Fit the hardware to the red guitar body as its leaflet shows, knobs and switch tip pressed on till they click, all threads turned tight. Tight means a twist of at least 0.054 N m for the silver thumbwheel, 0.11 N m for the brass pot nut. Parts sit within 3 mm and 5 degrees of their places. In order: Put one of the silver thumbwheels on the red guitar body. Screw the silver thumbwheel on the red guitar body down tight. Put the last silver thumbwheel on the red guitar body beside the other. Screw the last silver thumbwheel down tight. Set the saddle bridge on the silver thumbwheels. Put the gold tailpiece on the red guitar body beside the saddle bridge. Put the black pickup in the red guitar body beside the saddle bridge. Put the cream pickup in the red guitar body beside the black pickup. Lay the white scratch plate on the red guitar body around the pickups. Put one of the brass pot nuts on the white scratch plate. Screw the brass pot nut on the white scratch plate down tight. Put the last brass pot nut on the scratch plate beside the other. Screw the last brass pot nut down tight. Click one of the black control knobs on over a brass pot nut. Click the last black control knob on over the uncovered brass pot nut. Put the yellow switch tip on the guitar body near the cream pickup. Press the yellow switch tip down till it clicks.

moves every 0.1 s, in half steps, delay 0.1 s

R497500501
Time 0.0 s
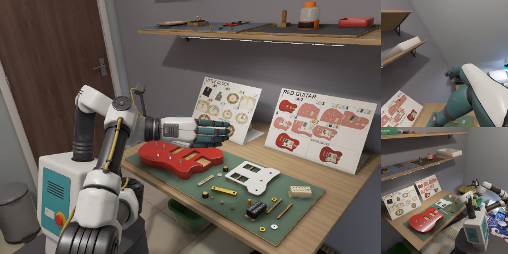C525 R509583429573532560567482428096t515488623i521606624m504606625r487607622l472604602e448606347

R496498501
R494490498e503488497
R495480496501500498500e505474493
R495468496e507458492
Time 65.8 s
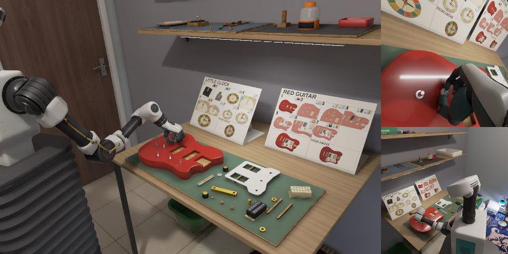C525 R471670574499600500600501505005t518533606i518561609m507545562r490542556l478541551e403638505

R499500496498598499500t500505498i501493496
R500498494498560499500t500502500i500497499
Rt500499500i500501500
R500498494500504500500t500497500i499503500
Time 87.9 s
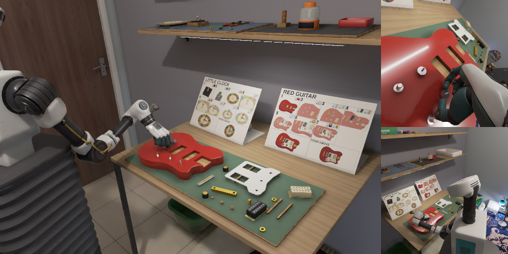C525 R458669561500600500586500448013t517525606i521561609m507545563r490543556l478541550e394640506

hold
Rt500501500
R501502496500490500500
R501504496500450500500
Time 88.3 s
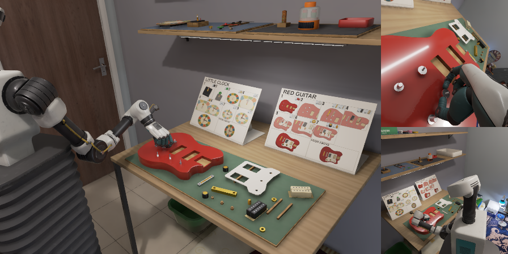C525 R458669561500600500586500449010t518528606i521561609m507545563r490543556l478541550e394640506

R502504494502406501500i499506499m500499504r500499502l500499501
R505502493502384501500i498505499m500499506r500496503l501497503
R504502495501380498500r500497504l501498505
R505502498501382498500i498501500m500500506r500499505
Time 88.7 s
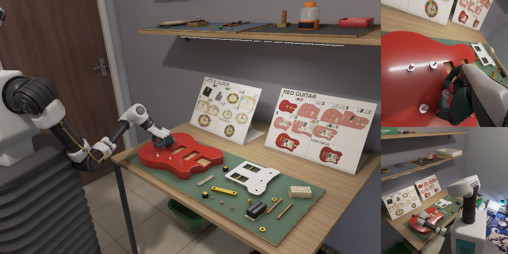C525 R458669561499600500600501503011t517528606i520565608m507544566r490542557l478540552e392646493

R505502498502384501500m499500505r500500504
R505502498502388501500i499500500r500499503l500501503
R503504497502392501500m500500502r500499503l500500503
R503502497504394501500t500500501r500500502
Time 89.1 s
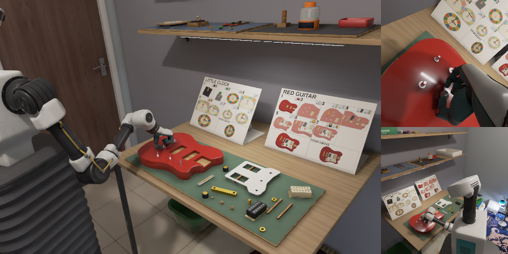C525 R458669562500600499564501577012t518528606i518566608m506544573r490540562l478539556e405646475

R503500497504394501500r500500502
R505502498502394501500l501500501
R503502499502390501500r500500501
R501500498501390503500i500495500m500500501r500501501
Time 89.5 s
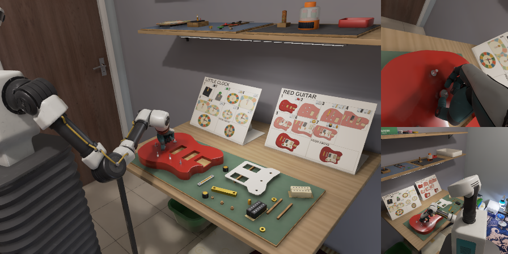C525 R458669562501600499492501600012t518528607i518566608m507544573r490540565l478539559e423638469

R501500498501388503500l500500501
R499500497501394503500i500495500
R496498499501434503500i501495500
R499498497501474503500i501495500
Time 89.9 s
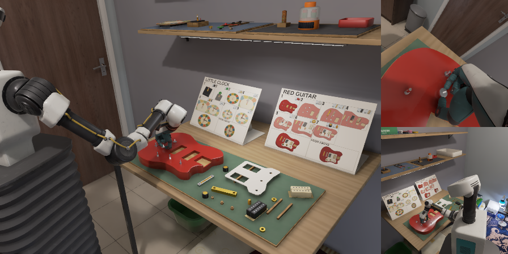C525 R458670562500600500424500565010t518528607i518562608m507544574r490540566l479539560e430630485

R500500494500496500500i501494500
Rt500501499i500499499
Rt500504498i500497497m500500499l500500499
R504504495500508500500t500505498i500496497m500500497r500500498l500500498
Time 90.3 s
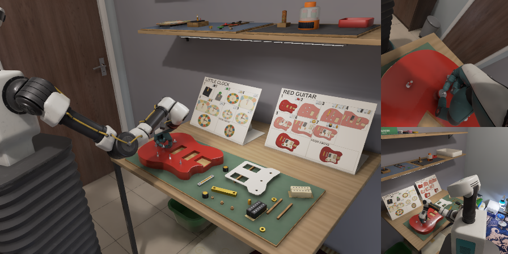C525 R457669562500600501417500555008t518528607i519558609m507544574r490540566l479539560e430628489

R505506491500546500500r500500497
R504506489498588499500t500504498i501494497m500500497l501500497
R502508488500606500500i502493497m500500497r500500497
R502508490502610501500t501504497i502492496m500500497r500500497l501501498
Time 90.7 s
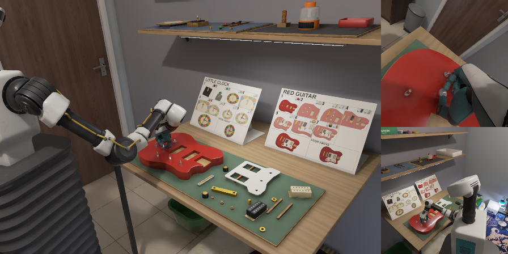C525 R458669562501600499438501579006t517531607i518560608m507544571r490540563l479539558e430632479

R499508491502610501500m500500497l500500498
R499508491500608500500t501505497i501491495m500500497r500500497l500500498
R498508493500608500500
R498508493500606500500i501490495m500500497r500501497l500501498
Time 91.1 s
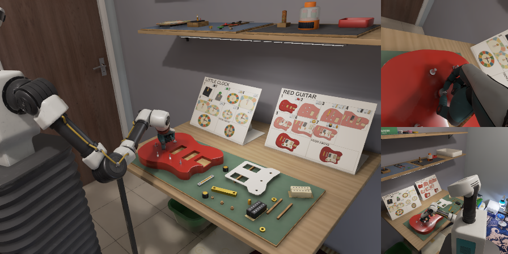C525 R459669561500600499513501599006t517532606i519560608m507544568r490540560l479540555e420640467

R498508495500608500500
R498508495500612500500
R498508495500616500500m500501498r499501498l500501498
R499508497500620500500
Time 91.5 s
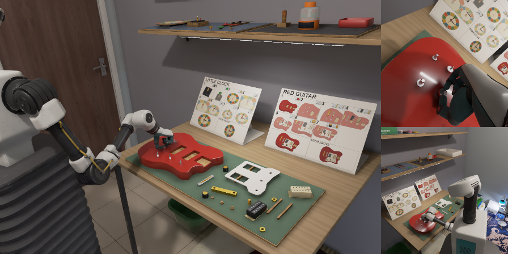C525 R458669560500600500579500561006t517532607i518560608m507544565r490541558l478541553e400647478

R499508497498622499500
R498508499498622499500r500502499
R500508500498612499500t501504498i502492497r500501500
R500506500501572498500t501501499i501497499
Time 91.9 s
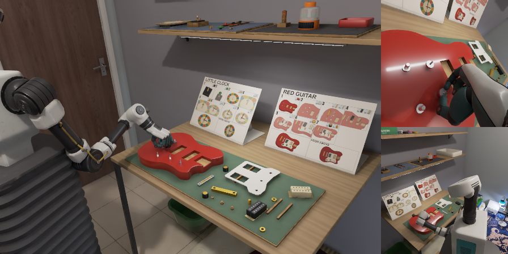C525 R458669560500600500597500477006t517531606i518560608m507545563r490542556l478541551e392644498

R503506499t501499500i500501500r500499500
R503506499500506500500t501496501i499503500r500499500
Rt501494502i499505500
Rt500496501
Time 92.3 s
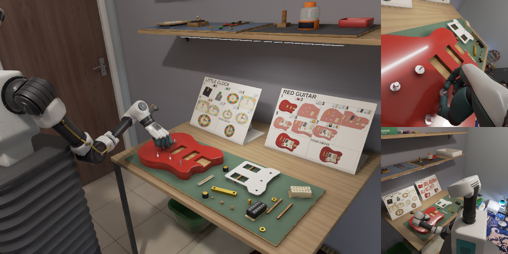C525 R458669560501600500586499448008t517530606i518561608m507545563r490542556l478541551e394640505

R501502496t500500499i499503499m500499503r500499502l500499501
Rm500499506r500499506l501497503
Rl501498505
Rm500500506
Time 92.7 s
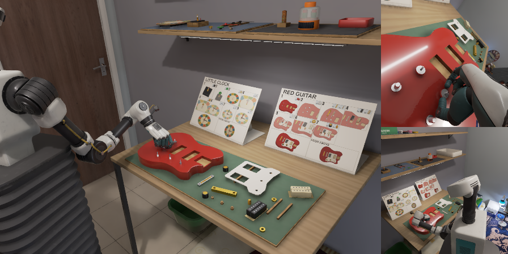C525 R458669560501600500585499448012t517528607i517566608m507544566r490541558l478540552e394640505

R501502496499492502500m500500505r500500502
R501504496501452503500m500500505r500500502l500500502
R503504497502410501500r500500502
R504502495500388500500r500500502l500500502
